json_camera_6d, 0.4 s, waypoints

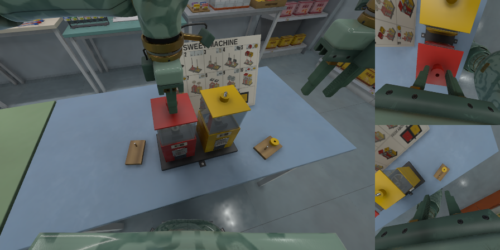R 290 -78 301, 0 58 81, 99 10 -8, 36. L -40 -59 346, 0 59 81, 20 79 -58, 41. Base. Head 0 54. Camera 500, 0 -59 -81
{"right": {"position": [0.290, -0.078, 0.301], "rotation": [0.128, -0.808, 0.575, 0.992, 0.102, -0.078], "gripper": 0.036}, "left": {"position": [-0.040, -0.059, 0.346], "rotation": [0.979, -0.166, 0.116, 0.202, 0.791, -0.577], "gripper": 0.041}, "base": [0.000, 0.000, 0.000], "head": [0.001, 0.941]}

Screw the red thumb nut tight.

{"right": {"position": [0.290, -0.078, 0.301], "rotation": [0.128, -0.808, 0.575, 0.992, 0.102, -0.078], "gripper": 0.036}, "left": {"position": [-0.040, -0.060, 0.346], "rotation": [0.459, -0.720, 0.520, 0.889, 0.370, -0.272], "gripper": 0.041}, "base": [0.000, 0.000, 0.000], "head": [0.001, 0.941]}
